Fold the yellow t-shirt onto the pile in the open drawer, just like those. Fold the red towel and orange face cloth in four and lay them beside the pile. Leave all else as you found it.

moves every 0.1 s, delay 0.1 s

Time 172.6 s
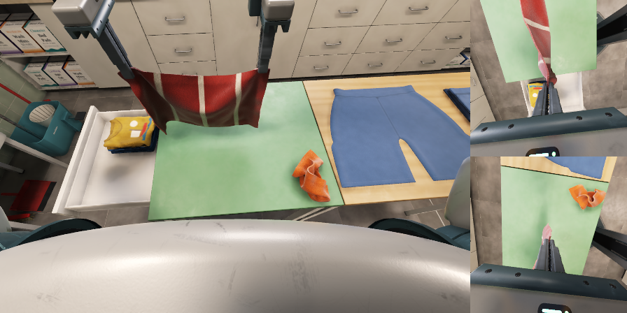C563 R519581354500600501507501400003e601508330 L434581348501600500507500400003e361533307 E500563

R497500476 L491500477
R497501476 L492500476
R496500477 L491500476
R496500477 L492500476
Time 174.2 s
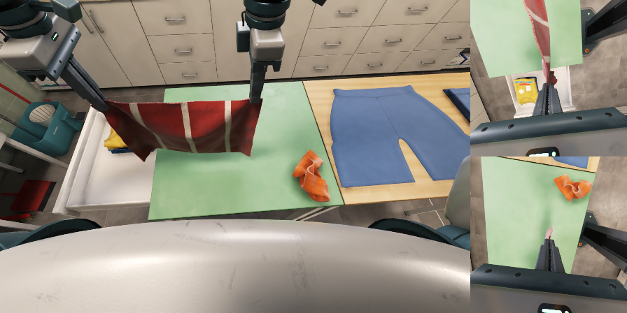C563 R514585332501600500507500400003e597506331 L422585326500600500507500400003e348536289 E500563

R500508505497500500500 L500508505498500500500
R500510509497500500500 L500510509497500500500
R500513514496500500500 L500513514496500500500
R500516518496500500500 L500515518
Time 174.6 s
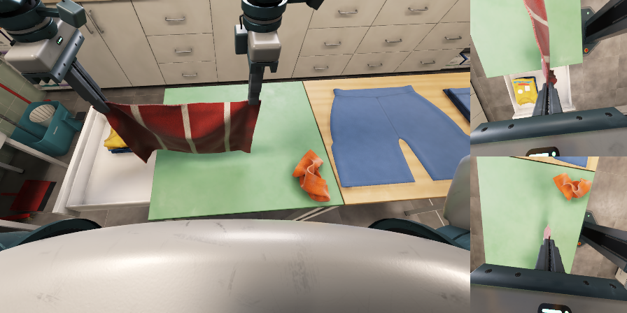C563 R513587334501600496507496400003e597508332 L422588328500600497507497400003e349537291 E500563

R500517520497500500500 L500516520497500500500
R500517521497500500500 L500516521497500500500
R500517521498500500500 L500516521497500500500
R500516521497500500500 L500516522498501500500
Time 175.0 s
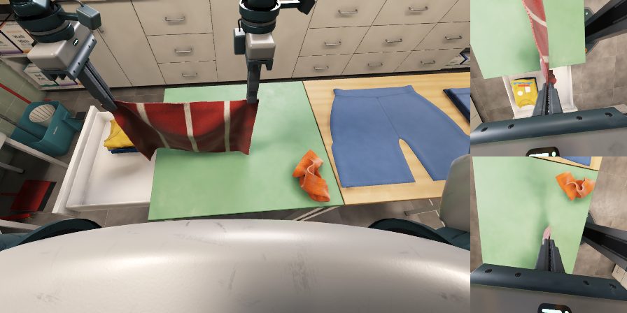C563 R513593341501600492507492401003e595514335 L422593335501600492507492401003e351540295 E500563

R500517523 L499517523498501500500
R500517524498500500500 L499517524498500500500
R499518525498500500500 L499517525498500500500
R499518526498500500500 L499517526498500500500
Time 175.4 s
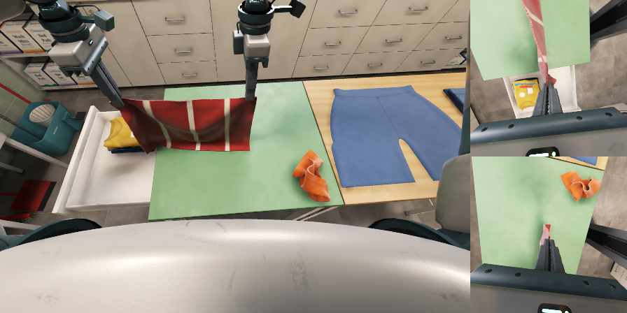C563 R512599349501599489507489401003e593520337 L421599343501599489507489401003e354543299 E500563

R499518526498500500500 L500518526e512505516
R500518526e488515507 L499519526499500500500
R500519525499500500500e487515507 L500519525499500500500e512507516
R499519525e487514507 L499518524
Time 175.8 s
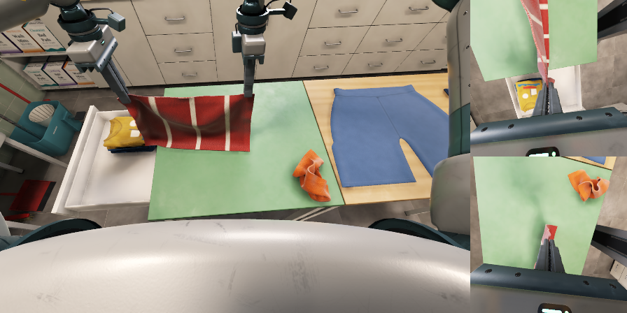C563 R512605357501599486507486401003e590524339 L420605352501599487506487401003e358544304 E500563

R499522524e486517507 L499521523
R499523523 L499521524
R499522523 L499522523
R500522522 L500522522
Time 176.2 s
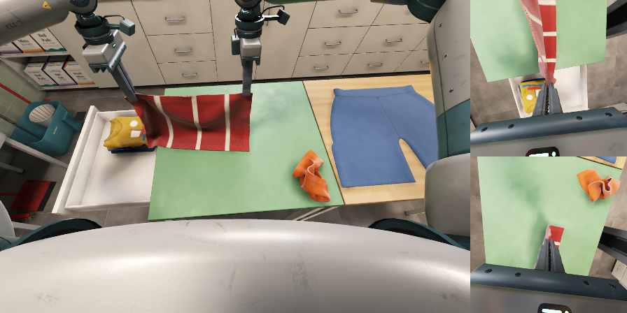C563 R511613366501599486507486401003e586530341 L420612360501599486507486401003e361548308 E500563

R500522522 L500522521
R500522520 L500521520
R499521519 L500520520
R499520519 L499520519
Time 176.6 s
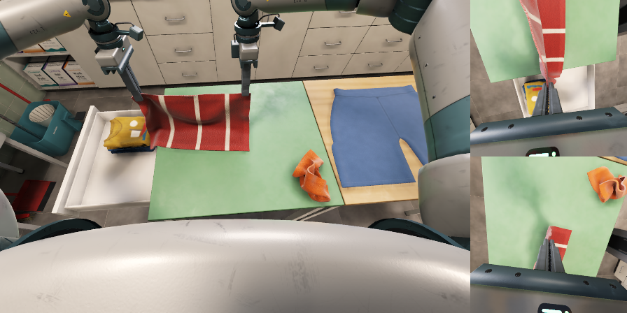C563 R511620373501599486507486401003e583536342 L420620367501599486506486401003e364552312 E500563

R500519519 L499519519
R500518518 L499518518501500500500
R500518517502500500500 L500517517502500500500
R500517516 L500516516
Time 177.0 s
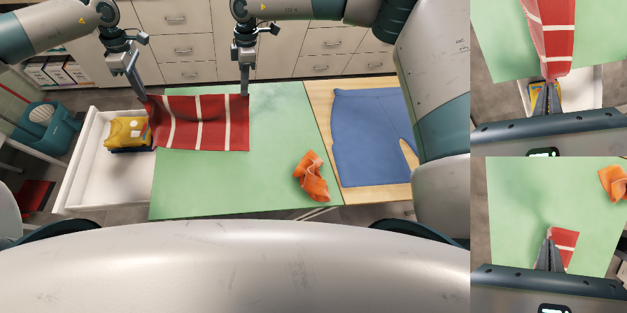C563 R510627380501599486507486401003e579541343 L419627374501599486507486401003e368555315 E500563

R500516515 L500515515502500501500
R500515515502500501500 L500515514502500501500
R500514514 L501514514
R500513514 L500513514502500500500
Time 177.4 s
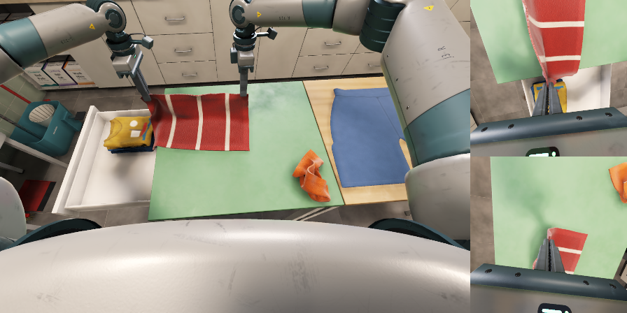C563 R510632385501599488507488401003e576545344 L419632379501599488507488401003e371557317 E500563

R500513512502500500500 L500512513
R500512512 L500511512502500500500
R500511511 L500511511
R500510510502500500500 L500510510
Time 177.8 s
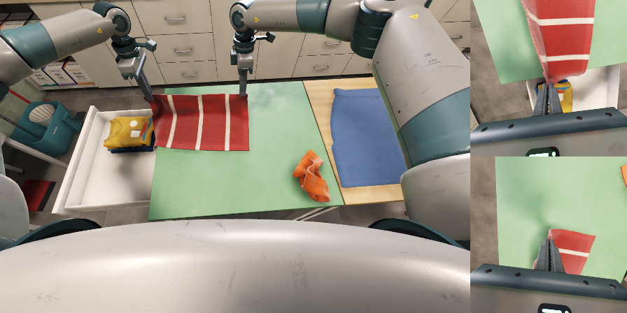C563 R510637390501599489507489401003e573548344 L418637384501599490507490401003e373559319 E500563

R501510509 L500509509501500500500
R501509508 L500508508502500500500
L501505506
R500502502
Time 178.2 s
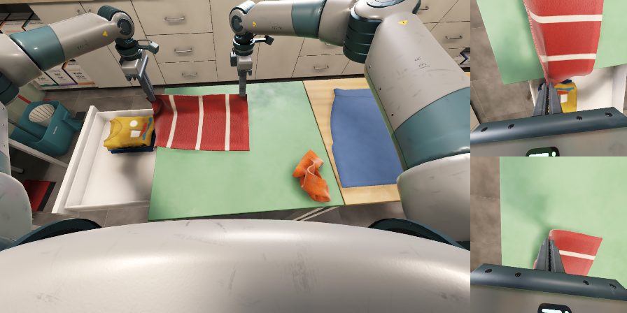C563 R510641393501600491507491401003e571551344 L418640387501600491507491401003e375561320 E500563

hold
hold
hold
hold
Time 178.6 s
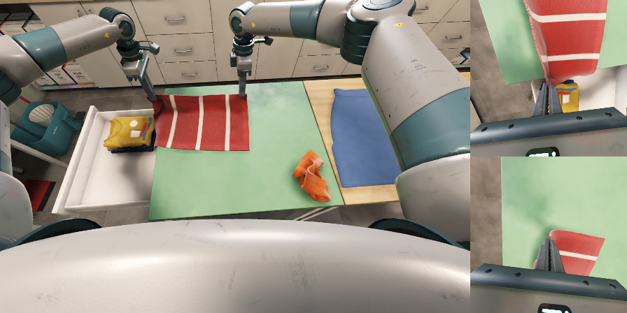C563 R509641394501600491507491401003e570551344 L418641388501600492507492401003e375561320 E500563

hold
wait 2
R501494494 L501493494
R501489490501500500500 L501488490
R502485486 L501483486501501500500
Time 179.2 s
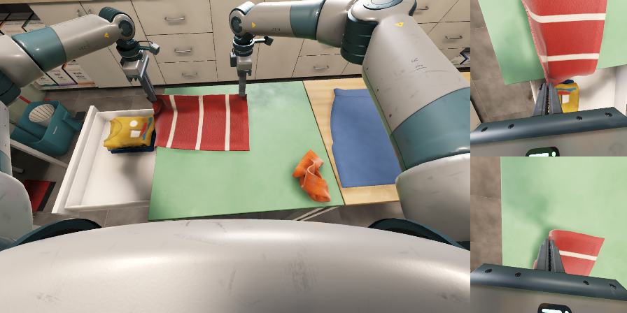C563 R509640393501600491507491401003e571550344 L418640387501600492507492401003e374560319 E500563

R502483484502500501500 L501480484
R503482483 L502479483502500500500e489488492
R503481483502501501500 L503479483
R503480482 L504479482502500501500
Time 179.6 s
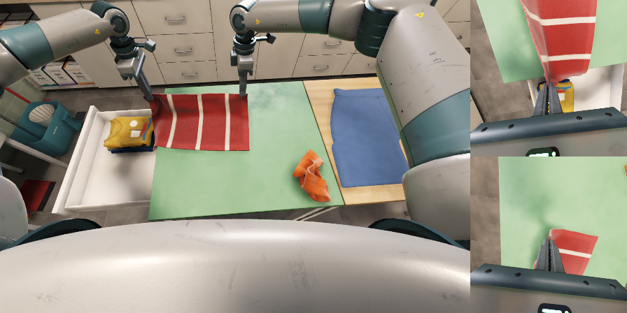C563 R510635388500600494507494400003e577545344 L418634382501600494507494400003e370557316 E500563

R504480481502500500500 L504478482
R504479481502500500500 L504477481502500500500
R505478481502500500500e514482496 L504476481502500500500
R506479481502500500500e513482496 L505476481502500500500
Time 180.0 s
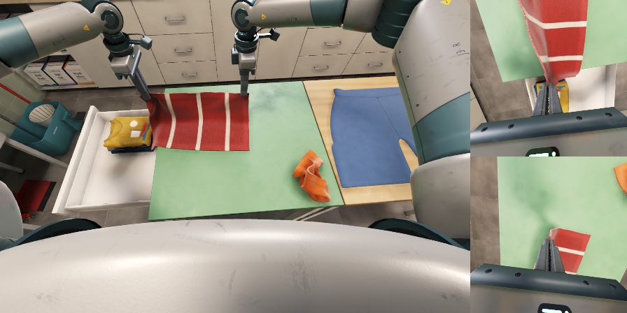C563 R511628382500600496506496400003e582540343 L419627376500600496507496400003e365554312 E500563

R506478481502500500500 L506476481502500500500
R507479481502500500500 L507477482502500500500
R507479482502500501500 L508478482502500500500
R509479482 L509477482
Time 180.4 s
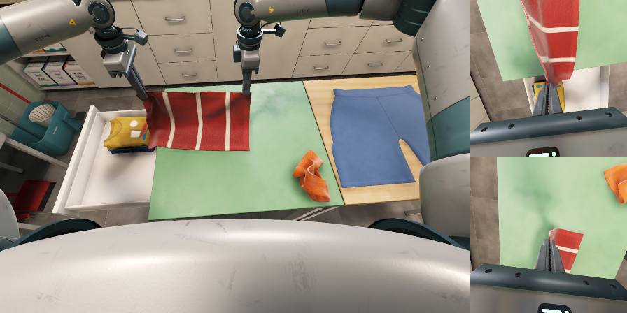C563 R512621376500600499506499400003e587533341 L421619370500600499507499400003e362551309 E500563

R511478482 L512477481
R515477481 L515477481
R517477481 L517477481
R519478482 L518477482
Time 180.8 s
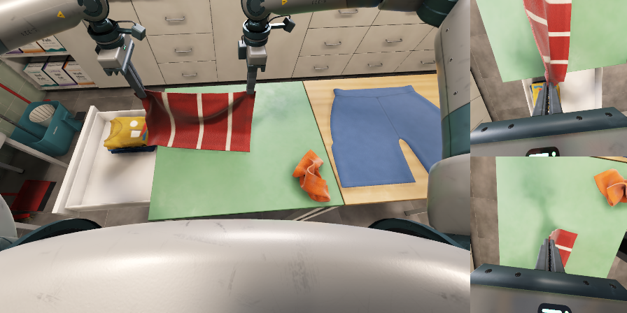C563 R516614371499600500507500400003e594528338 L425612365500600499507499400003e362548309 E500563

R519480483 L519479483
R519482486 L519482486
R518486489 L518486489
R516492494 L516492495499501500500
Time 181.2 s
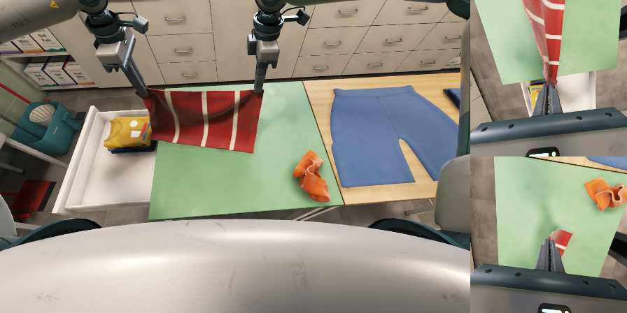C563 R522608366499600500507500400003e601525335 L431606360500600499507499400003e363545310 E500563

R513497500498500499500 L513497500498501500500
R511502508497500499500 L511502508497500500500
R509506514496501499500 L509506514496500500500
R507509518496501500500 L507509518496500500500
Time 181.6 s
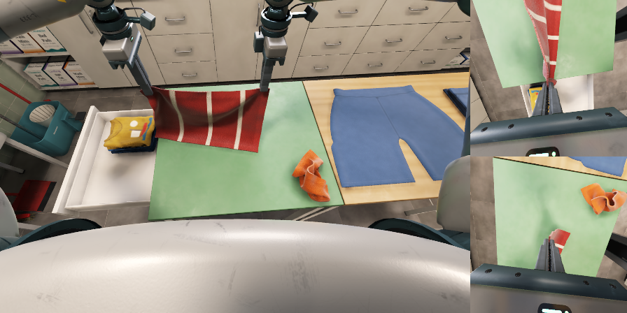C563 R526608368500600497507497400003e602526335 L435606362500600496506496400003e367545314 E500563

R505511519496500500500 L505511520497500500500
R503513519497500500500 L503513519498500500500
R501515518e486510507 L501515518499500500500
R500518517499500500500 L500517517499500500500e511505510
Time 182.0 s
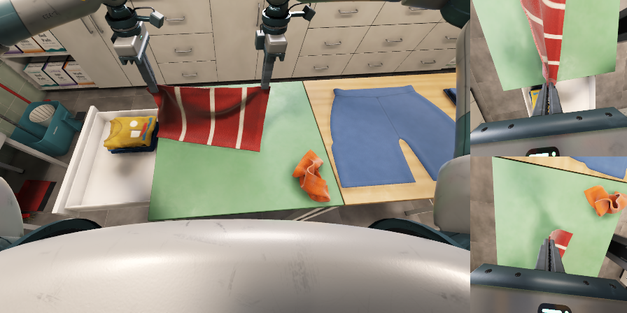C563 R527613374500600492506492400003e599530337 L436611368500600492506492401003e371548318 E500563

R499520517499500500500 L499520517499500500500e511507509
R499522517 L499521517499500500500
R499522517499500500500 L499522517499500500500
R499523516 L498522516499500500500
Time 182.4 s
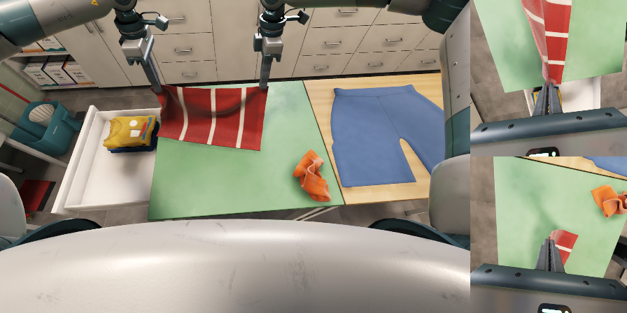C563 R527619380500600491506491401003e595534339 L435617374500600490507490401003e374549321 E500563

R499522515499500500500 L498522515
R499520515 L499519515
R499519514 L499519514
R499518514501500500500 L499517514
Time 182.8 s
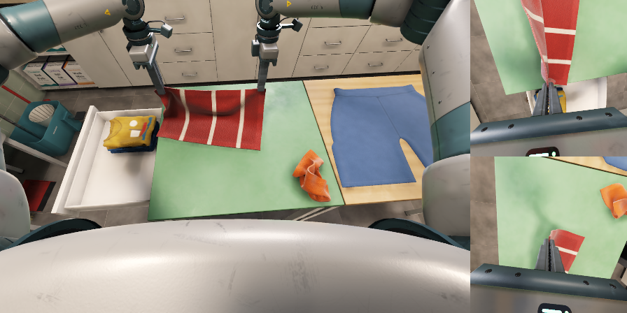C563 R526627386500599489506489401003e591539341 L435625380501599489506489401003e377553323 E500563

R499517513 L499517514
R499516513 L499516513
R499516513 L499516512501500500500
R499516512501500500500 L500515512
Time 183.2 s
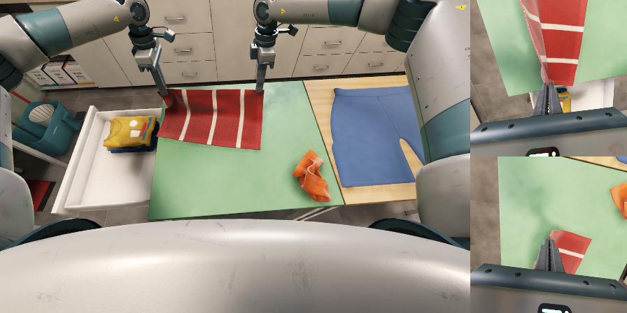C563 R526633390500599490506490401003e587543342 L434630384501599490507490401003e380556325 E500563

R499514511 L500514511
R500513510 L499513510
R500512509501500500500 L499512509
R499512508 L500511509501501500500
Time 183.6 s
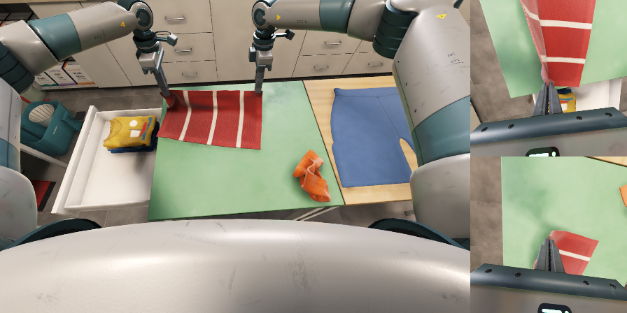C563 R525638394500600491506491401003e584547342 L434635388501600490507490401003e383558326 E500563

R499510508501500500500 L500510508
hold
R501503502 L500503502
hold
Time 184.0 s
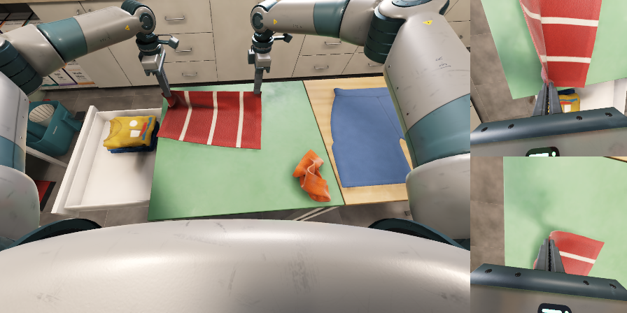C563 R525640397501600491506491401003e582549343 L434638390501600491506491401003e384560327 E500563

hold
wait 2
R501496496501501500500 L500495499501500500500
R502493493 L500491499502501500500
R503489490502502500500 L500487499503501500500
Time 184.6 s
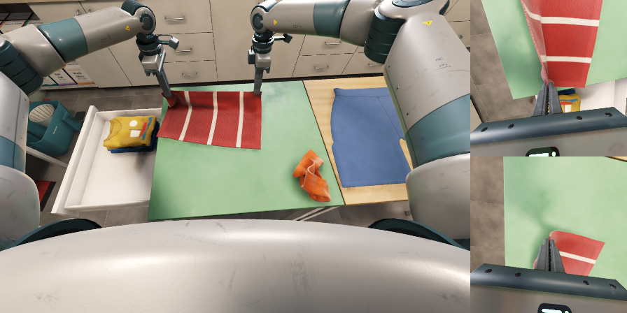C563 R525640396501600492506492400003e583549342 L434638391501600492506492401003e384559327 E500563

R503487488503502500500 L500485498503502500500
R503486487503503500500 L499484498503502500500
R503485486503503500500 L499484497504503500500
R504485484503503501500 L499484497504503500500
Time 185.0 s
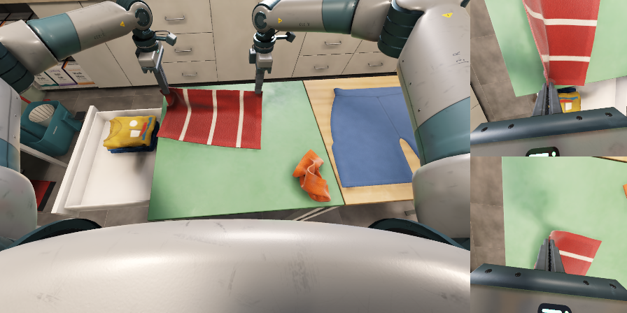C563 R526636392501600496503496400003e588545342 L433633391500600495504495400003e381557326 E500563

R503485482504503501500 L499484496504503500500
R503486481504503500500 L499485495505503500500
R502487479505504500500e514485495 L499486494505504500500
R502489478505504500500 L499489494506504500500
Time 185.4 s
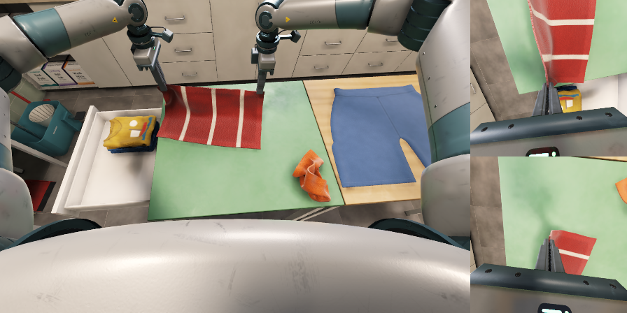C563 R526632387500600500500500400003e594540340 L433629389500600501500501400003e378555323 E500563

R501490478506504500500 L498492493506504500500
R500493476507504500500 L499496491508504500500
R499495476509504500500 L498499490510504500500
R497496474511504500500 L498502487511504499500
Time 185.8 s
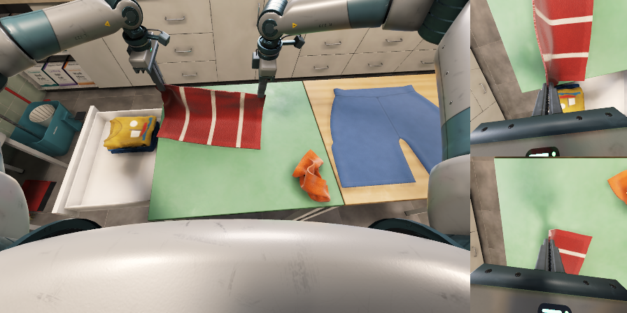C563 R526629380500600509495509401003e599536338 L432627387500600509495509401003e373555319 E500563

R497496473512504499500 L498503485512504499500
R496496472512504499500 L498504482513504499500
R496498472512504499500 L498505481513504499500
R496501471513503499500 L498508480513503499500
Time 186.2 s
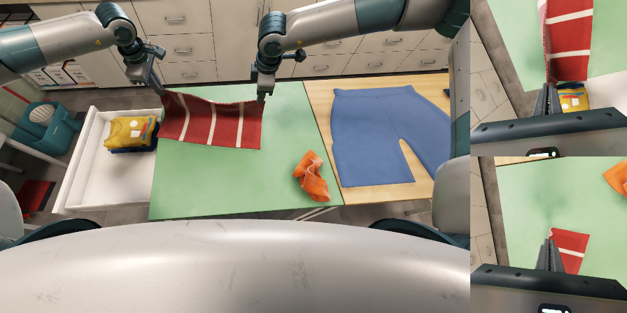C563 R525629371502597522491522403003e601533337 L431629382502597523491523403003e365556312 E500563

R496504471513503498500e493499503 L498510481513503498500
R496510471513502498500 L498514480513502498500
R496516471513502498500 L498517479513503498500
R496520472514502498500 L498519478513503498500e482512473
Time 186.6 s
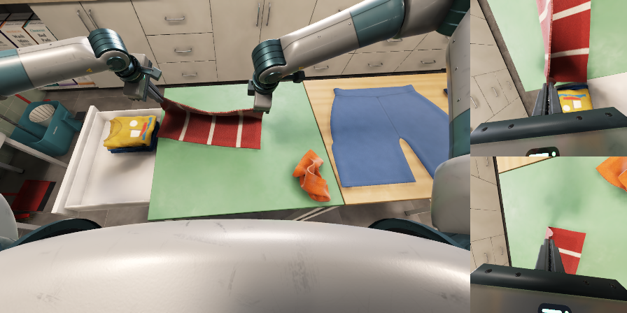C563 R524631362505593537489537408003e598533338 L430633376505593537489537408003e358560303 E500563

R497523473514503499500 L498520478513503498500
R497523475513502499500 L498521479513502498500
R498523476512501499500 L499521480512501498500
R498522477511501498500 L499521481511500499500
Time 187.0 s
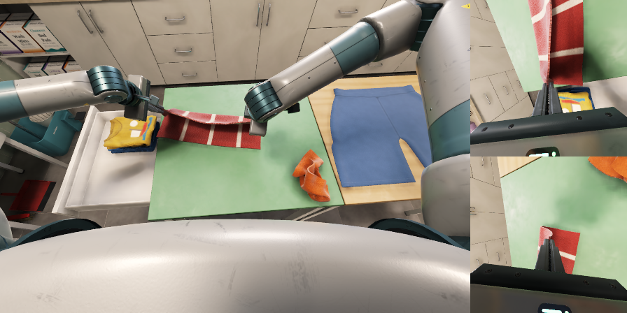C563 R522639354507586550487550415003e591544341 L429641370508586550488551415003e352565294 E500563

R498522479510500498500 L499520482510500499500
R498521481509500499500 L499519483510500499500
R498520483509500499500e477531503 L499518484510500498500
R499519484509500499500e476529502 L500516485509500498500
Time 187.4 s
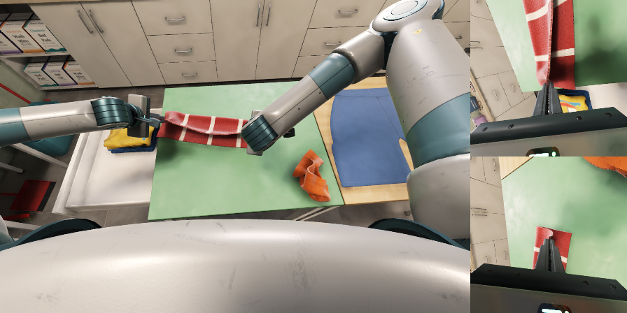C563 R521646348508580559488560421003e583555343 L429647364509580560489560421003e350571287 E500563

R499517487509500499500 L500515487508500499500
R499513490507500499500 L505511491506501499500e500524484
R500509493 L507508494505502499500e502535478
R501506495502500499500 L505505496503501499500e503543471
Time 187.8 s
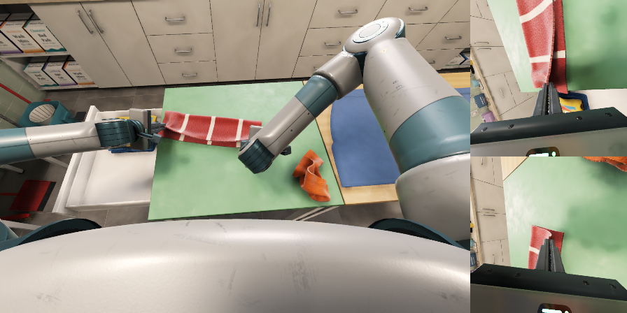C563 R521652344509575565489566426003e576563343 L429652361511575565489566426003e349578281 E500563

R501505495502500500500 L497504496503500500500e504545465
R500505495502500500500 L497503496e507548464
R500505495503500500500 L499504496503500500500e512552462
R500505496 L499504496503499500500e517556459
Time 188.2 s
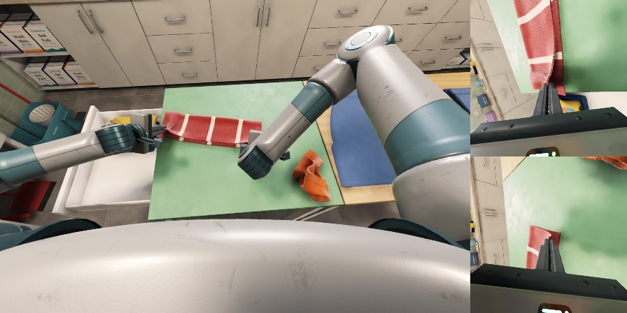C563 R521653343510574567489568427003e575566343 L429653360511574567489568427003e351593270 E500563

R501506496503500499500 L498505496504499500500e522557456
R500506496 L496505495e527557454
R500505496503500500500 L497505495503499500500e529553458
R500504496 L497504496503499500500e529545464
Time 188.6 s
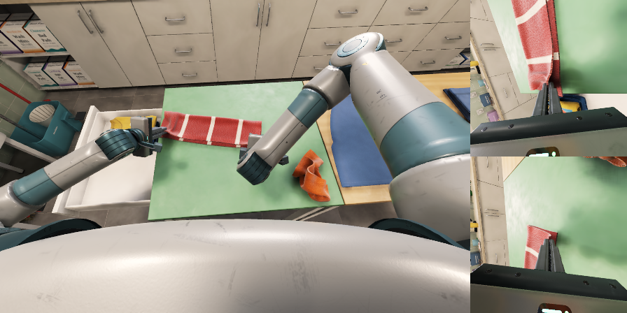C563 R521656342510572569490570429003e572569343 L428656359511572569489570429003e358611255 E500563

R501503497502500500500 L498502498e522531477
L499500499
hold
hold
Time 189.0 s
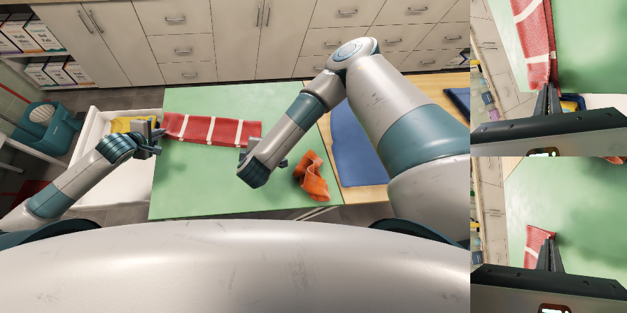C563 R520656341510571570490571430003e571570343 L427656359511570570490571430003e363619249 E500563

L501499499
hold
L501499498
R501499498 L500499497499500501500
R500499497499500500500 L499499496
R500500495 L498499495498500501500
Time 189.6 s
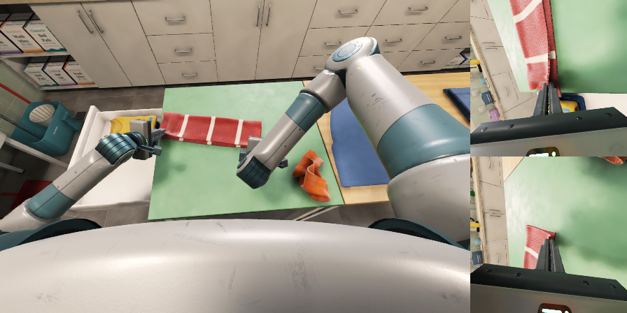C563 R521656341510571570490571430003e571570342 L427656358510571570489570430003e363618249 E500563

R500500494498500500500 L497500494497500500500
R500500494 L497500494497500500500
R500500494499501500500 L497500494497500501500
R500500495499501500500 L498500495
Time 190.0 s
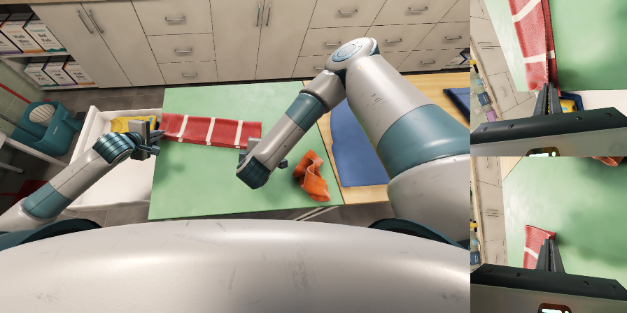C563 R520657340510572568490569429003e571571342 L426657356510573567489568428003e362617249 E500563

R501500496 L499499496498500501500
R501500497
hold
hold
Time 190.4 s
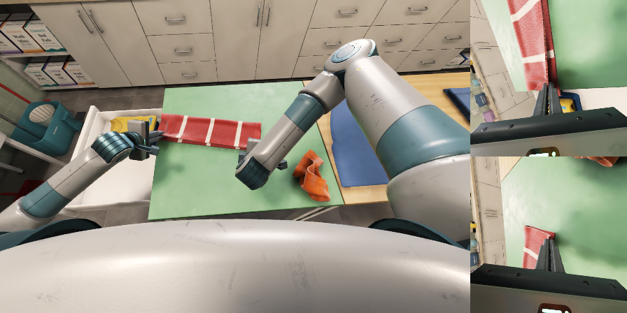C563 R520657339511573568489569428003e571571342 L426657356510575566489567426003e361616250 E500563

hold
R501498499499500501511 L500498499500500500511
R501498499499500501522 L500498499500500500522
R501497500498500501500 L500497499499500500500
R500497500498500500509 L501498498498500500509
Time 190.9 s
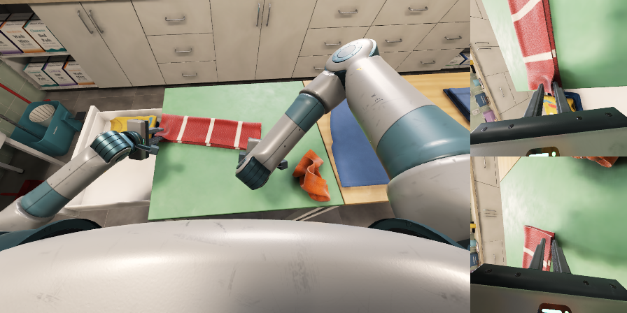C563 R520657339510573567489568427025e572571342 L426656356510574566489567427025e361616250 E500563

R500496500
R500496499498499501500 L500499498498500500500
L500498498498500501500
R501496498498500501500 L500497498497500501500
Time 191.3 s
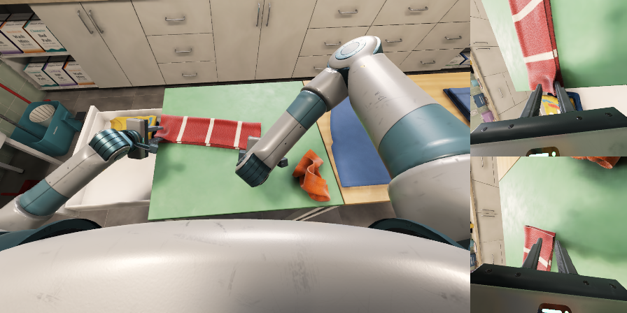C563 R520656339510575565489566426034e573569343 L425655356510575565489566425034e361615251 E500563

R500497496495500501500 L500497496495500501500
R500497492493500501500 L500497493494500501500
R499497488491500501500 L499497488492500501500
R499498484490500501500 L499497485491500501500
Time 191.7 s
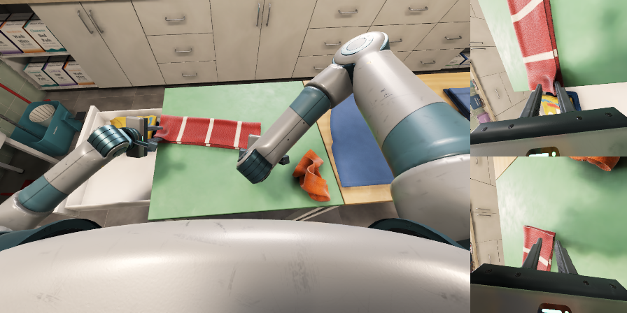C563 R520655337509579561488562422034e576567343 L425655354509579561488561422034e360614254 E500563

R498497484490500502500 L499496484491500501500
R498497486490500502500 L499497485491500502500
R499496489489500502500 L499496487490500502500
R500494491488500502500 L499494489489500502500
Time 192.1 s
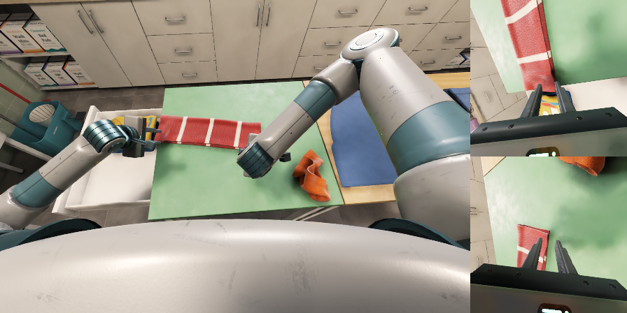C563 R519654333508585552487552416034e579565343 L424654350508585552487553416034e359612257 E500563

R501491493487500502500e520478500 L500491491488500502500
R500489494486500502500e521475500 L500489492487500502500
R500485495486500503500 L500487493487500502500
R500484495486500502500 L500485493487500502500
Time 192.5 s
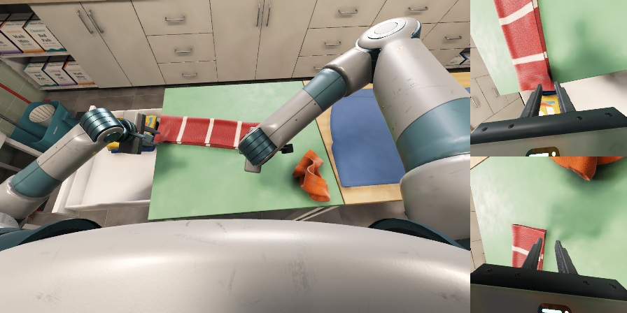C563 R519652331506592538486539409034e585558342 L424652347506591540486541410034e360610265 E500563

R500481496487500502500 L500484494488500502500
R500481496488500502500 L501482494489500502500
R500481496489500502500 L500483495490500502500
R500482496490500502500 L500483496491500501500e503490523
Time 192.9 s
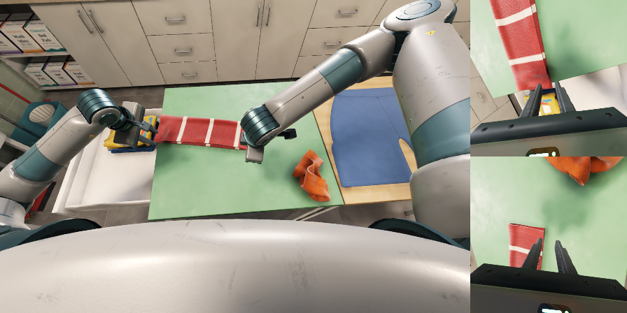C563 R519646329504597524486525404034e591550341 L424647345504596528486528405034e362608273 E500563

R501487497493500501500 L500488497494500501500e501490517
hold
R501498498 L501497498
hold
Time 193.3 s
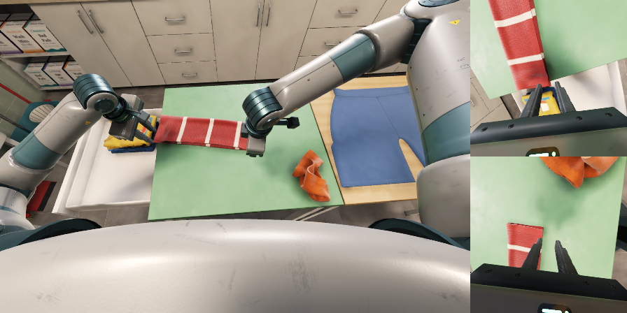C563 R518642329503599517485517403034e593547341 L424643344503598521485521403034e361606277 E500563

hold
R498499501500500501526 L499498502497496498518e498493506
R495498504499500501500 L497498504494493495500e494486508
R492498507 L495497507491489493500e492480511
